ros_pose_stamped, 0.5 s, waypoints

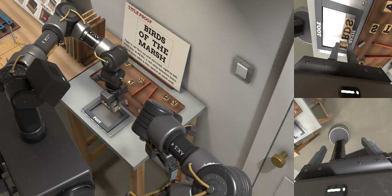R 344 -178 1259, 0 0 -100, 0 -100 0, 110. L 435 305 911, 0 0 -100, 97 23 0, 25. Camera -18 -676 2347, 33 52 -79, 86 -51 1
right_pose: {position: {x: 0.3436, y: -0.1784, z: 1.2591}, orientation: {x: -1.000, y: 0.000, z: 0.000, w: 0.001}}
right_gripper: {position: 0.1100}
left_pose: {position: {x: 0.4353, y: 0.3051, z: 0.9110}, orientation: {x: 0.621, y: 0.784, z: 0.001, w: 0.001}}
left_gripper: {position: 0.0249}

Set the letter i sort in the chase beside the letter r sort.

right_pose: {position: {x: 0.3435, y: -0.1776, z: 1.2593}, orientation: {x: -1.000, y: 0.001, z: -0.001, w: 0.001}}
left_pose: {position: {x: 0.4355, y: 0.3053, z: 0.9089}, orientation: {x: 0.620, y: 0.784, z: -0.001, w: 0.001}}
left_gripper: {position: 0.0000}
